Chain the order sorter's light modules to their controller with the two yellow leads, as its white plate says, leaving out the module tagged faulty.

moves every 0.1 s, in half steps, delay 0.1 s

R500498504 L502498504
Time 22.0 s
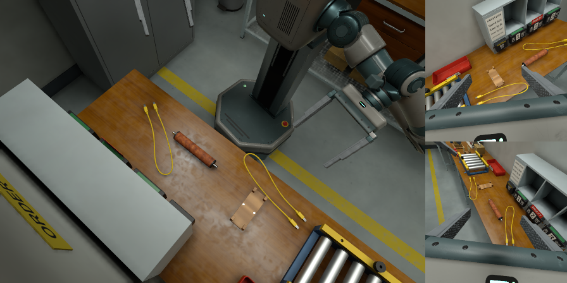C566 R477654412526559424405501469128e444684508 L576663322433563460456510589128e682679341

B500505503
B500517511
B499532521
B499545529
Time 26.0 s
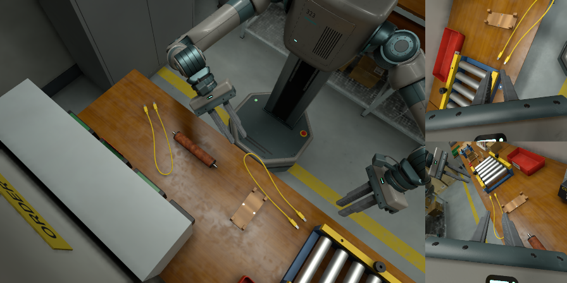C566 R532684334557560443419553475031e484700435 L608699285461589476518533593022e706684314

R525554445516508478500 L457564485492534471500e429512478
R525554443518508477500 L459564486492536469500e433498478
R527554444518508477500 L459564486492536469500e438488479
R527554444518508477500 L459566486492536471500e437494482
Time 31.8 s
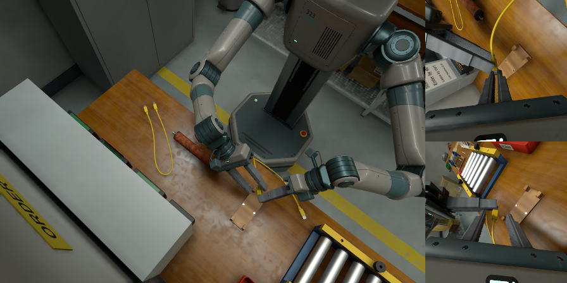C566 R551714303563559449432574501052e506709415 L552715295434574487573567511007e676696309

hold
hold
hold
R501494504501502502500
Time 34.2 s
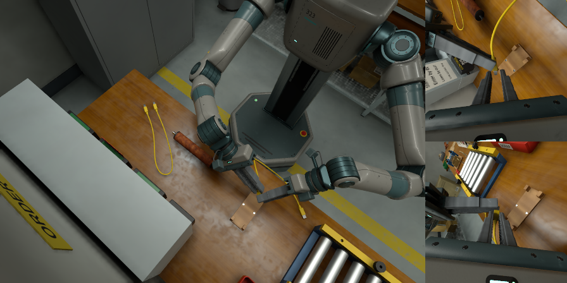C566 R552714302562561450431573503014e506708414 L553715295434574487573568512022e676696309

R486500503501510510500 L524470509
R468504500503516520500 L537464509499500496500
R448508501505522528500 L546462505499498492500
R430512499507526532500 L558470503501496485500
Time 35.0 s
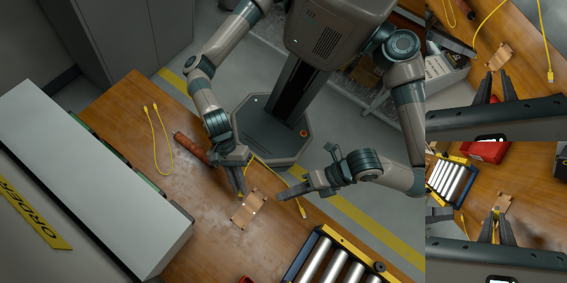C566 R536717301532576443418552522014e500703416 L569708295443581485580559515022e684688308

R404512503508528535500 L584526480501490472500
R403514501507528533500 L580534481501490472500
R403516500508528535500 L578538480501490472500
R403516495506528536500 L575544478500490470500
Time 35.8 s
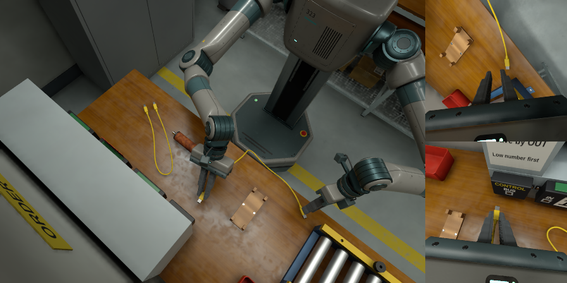C566 R504724299482583447416515553014e497694414 L594722288474595482592530526022e692684309

R456514481505522528500 L529550486500492477500
R473508488503516520500 L514536491500494481500
L506518498
hold
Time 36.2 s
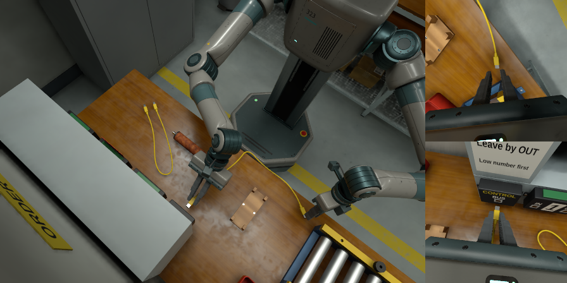C566 R497726296464581453422501563014e502691409 L599730285487597482593518531022e690685309

hold
R501498502
hold
L499498503
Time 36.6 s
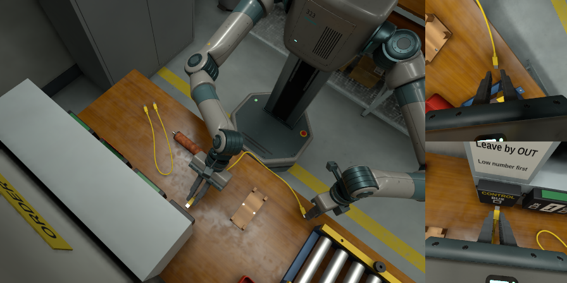C566 R496726295462580454422500563014e503691408 L599731285488598481593517531022e689686309

R499498496
R496496493
R492496488
R490496489
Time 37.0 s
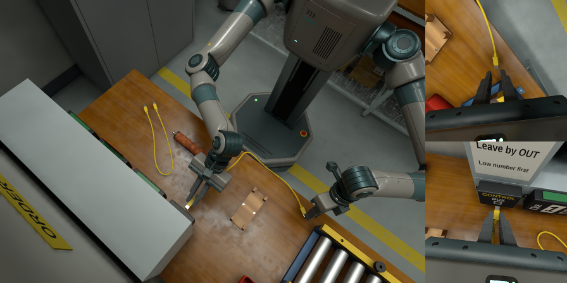C566 R496726294462580454422500563014e503691407 L599731285488598481593517531022e689686309

R487498487
R488498489
R491498492
hold
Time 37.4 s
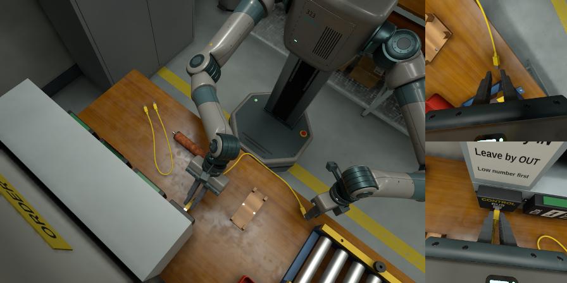C566 R494726292463580454422500563014e504689406 L599731285488598481593517531022e689686309

hold
hold
hold
hold
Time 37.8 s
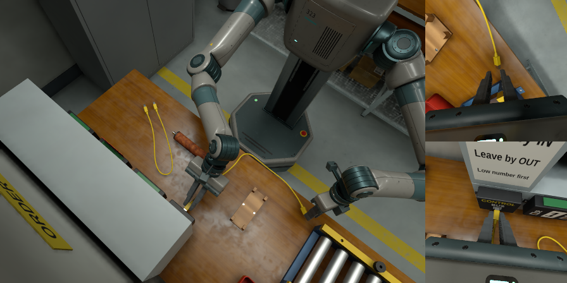C566 R494726291463580454422500563014e505689405 L599731285488598481593517531022e689686309

R494498496
R488498489
R484498484
R483498482
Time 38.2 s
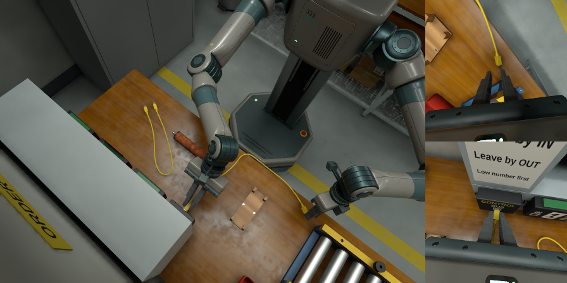C566 R493726291463581454422500563014e505688405 L599731285488597481593517531022e689686309

R487498486499500503500
hold
R495498498
R502498506
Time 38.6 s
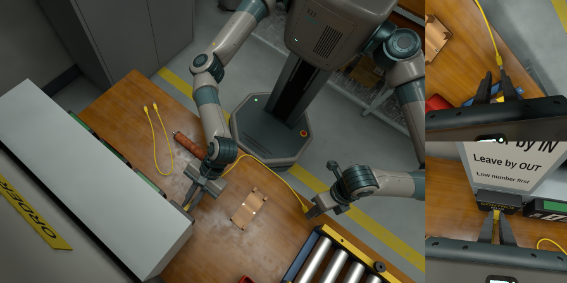C566 R493726290463581455423499563014e507687403 L599731285488597481593517531022e689686309

R505498509
hold
hold
hold
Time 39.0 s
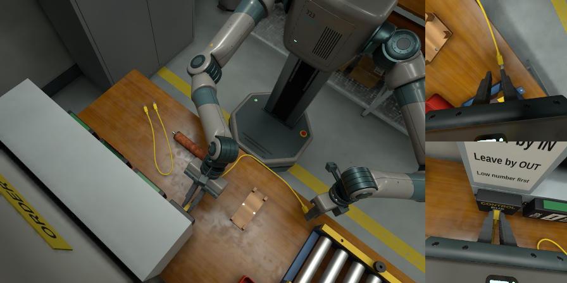C566 R493726290462580454423499563014e505688405 L599731284488598481593517531022e689686309

hold
hold
R504496507499500498516 L501502504501496502500
L506508504499494503500
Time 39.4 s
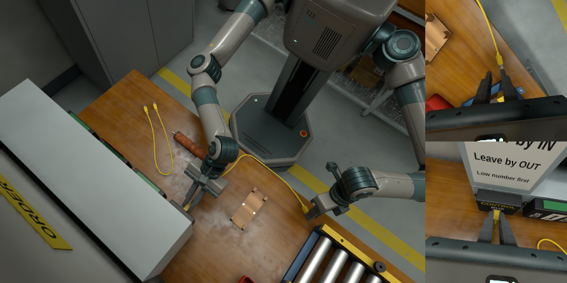C566 R493726290461580454423499563015e505688405 L599731285488598481593517531022e689686309

R503494508 L511516507499492503500
R503490508 L511522509499492503500
R508482512 L513528506499492503500
R513470519 L512530504499492503500
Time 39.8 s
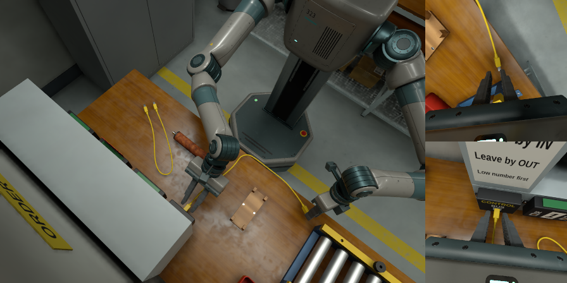C566 R494726291462580453423500563030e505689405 L601734286488597480592519535022e691687310

R516462522 L508528504499492503500
R516456522 L503522503499492503500
R513456519 L501516502
R510460518 L500510500
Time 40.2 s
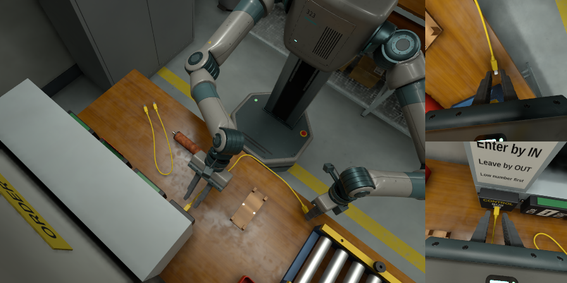C566 R496720294462580453423500563030e503687406 L602739286487597479590520539022e693689311

R506472513
hold
R501492504
hold
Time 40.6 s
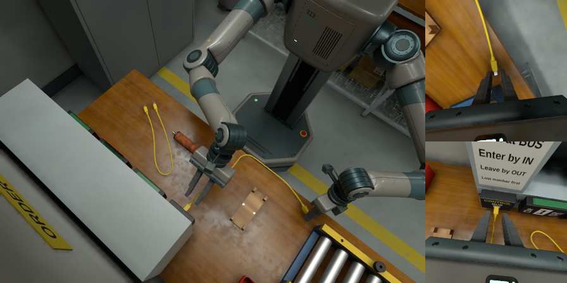C566 R497716295462580453423500563030e502685407 L602740285487597479589520540022e694689311

hold
hold
R506490506499494496522 L499496503500500500478
R512482511497490491500
R520472516495486485500
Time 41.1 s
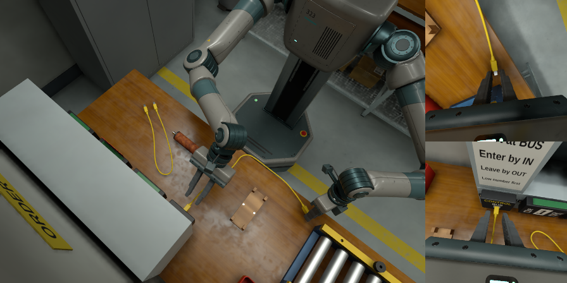C566 R497715295463580453422500563044e502685407 L602740285487597479589520540007e694689311

R530468519494484481500
R538466523493482479500 L499488504
R544468525493480479500 L495476504499502504500
R548474528493480479500 L481456506499506511500
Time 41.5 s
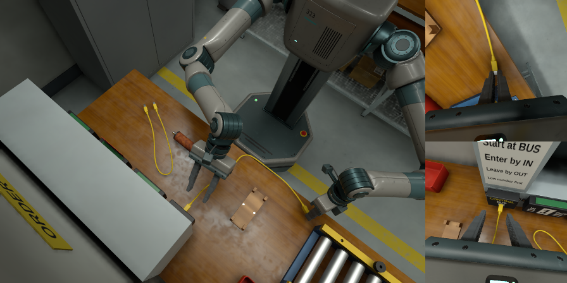C566 R502711298475581448418510556052e498686410 L602740285487597479589520540007e693689311

R548478528493482479500 L459438510498512520500
R550480527493482479500 L427430516497518528500
R550484527494482481500e493526517 L400434522498522537500
R551488527495482480500e496530518 L378446527497526541500
